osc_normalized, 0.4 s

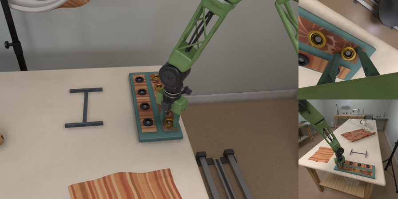R 698 -19 29, 0 0 -100, -98 20 0, 51. Base. Camera 419 741 784, 34 -70 -62, -88 -47 4

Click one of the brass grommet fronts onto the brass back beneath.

[0.000, 0.000, 0.018, 0.000, 0.000, 0.000, 0.03, 0.000, 0.000, 0.000]
